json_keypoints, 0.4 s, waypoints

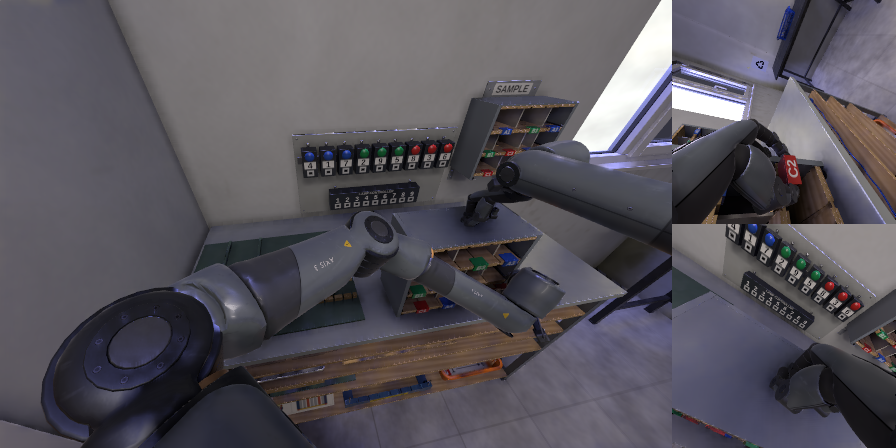R 687 35 280, -14 -7 -99, 76 63 -16, 0, tips 37 65 99, 25 45 63, 6 40 65, -13 37 59. L 703 -98 116, 38 38 -84, -81 58 -11, 16, tips 16 -23 123, 25 -68 125, 6 -45 64, -14 -43 57. Base. Head 37 38. Camera 112 51 644, 63 47 -61, 60 -80 0
{"right": {"points": [704.4, 43.4, 398.4, 679.8, 28.2, 281.5, 695.0, 40.9, 278.4], "thumb": [36.8, 64.8, 99.4], "index": [25.0, 44.7, 63.2], "middle": [5.6, 40.2, 64.8], "ring": [-13.0, 37.5, 59.3]}, "left": {"points": [657.3, -143.5, 216.8, 688.7, -87.4, 113.9, 718.1, -108.6, 117.7], "thumb": [16.2, -23.4, 123.2], "index": [25.4, -68.0, 124.6], "middle": [5.6, -44.7, 63.5], "ring": [-13.6, -43.1, 56.7]}, "base": [0.0, 0.0, 0.000], "head": [0.641, 0.663]}

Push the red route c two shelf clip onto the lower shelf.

{"right": {"points": [707.3, 45.3, 371.4, 679.3, 25.0, 256.1, 694.3, 37.6, 252.0], "thumb": [36.7, 49.0, 114.3], "index": [25.0, 44.5, 64.0], "middle": [5.6, 39.9, 64.9], "ring": [-13.4, 37.5, 59.8]}, "left": {"points": [664.5, -141.1, 213.1, 700.5, -87.5, 111.4, 718.3, -99.7, 113.5], "thumb": [18.6, -37.2, 120.3], "index": [24.5, -55.2, 121.4], "ring": [-13.5, -43.2, 56.7]}, "base": [0.1, 0.0, 0.000]}
